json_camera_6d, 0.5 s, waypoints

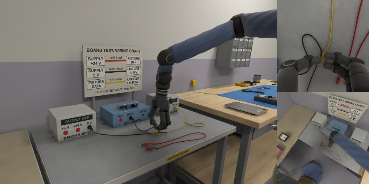R 96 187 976, -11 98 18, 53 21 -82, 4, tips 0 -14 159, 15 12 160, -15 12 160. Base. Camera 437, 3 -97 -23
{"arm": {"position": [0.096, 0.187, 0.976], "rotation": [0.841, 0.000, 0.541, 0.528, 0.213, -0.822], "gripper": 0.004, "thumb": [0.000, -0.014, 0.159], "index": [0.015, 0.012, 0.160], "middle": [-0.015, 0.012, 0.160]}, "base": [0.000, 0.000, 0.000]}

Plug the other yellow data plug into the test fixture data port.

{"arm": {"position": [0.089, 0.205, 0.980], "rotation": [0.812, 0.058, 0.581, 0.559, 0.209, -0.802], "gripper": 0.003, "thumb": [0.000, -0.013, 0.159], "index": [0.015, 0.012, 0.160], "middle": [-0.015, 0.011, 0.160]}, "base": [0.000, 0.000, 0.000]}
